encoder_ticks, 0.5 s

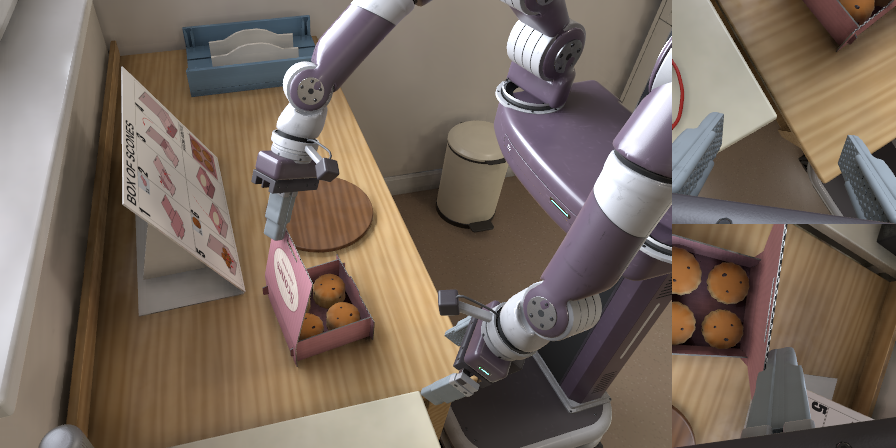R joints -13 34 24 71 28 30 52, 602 -14 204, 34 31 -89, 79 40 45, 0. L joints 22 13 44 106 80 25 38, 413 234 119, 34 -31 -89, -68 -73 0, 94. Torso joints 703. Base. Camera 683 579 803, -21 -68 -70, -96 29 1
1904,2433,2316,2856,2364,2388,2644,0,2304,2194,2551,3258,2963,2333,2479,94,703,0,0,2048

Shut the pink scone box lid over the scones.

1886,2268,2583,2968,2652,2238,2345,0,2303,2196,2549,3256,2963,2333,2481,94,703,0,0,2048
